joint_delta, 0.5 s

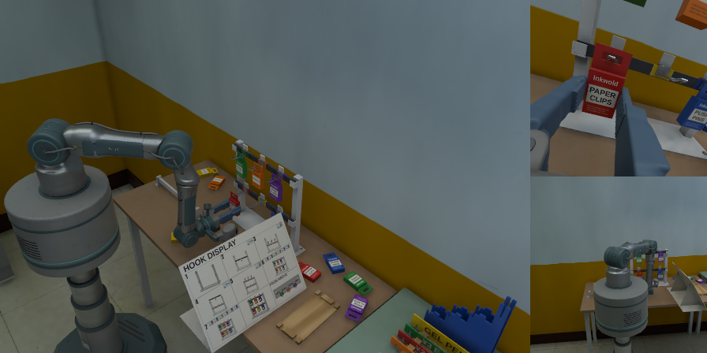R joints 60 88 97 139 95 -4, 472 -437 112, 94 -33 1, -33 -94 0, 49. Torso joints 349. Base. Camera -760 -1264 1240, 73 41 -55, 50 -87 1

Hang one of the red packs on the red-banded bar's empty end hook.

R476506464525477521496 B500500500
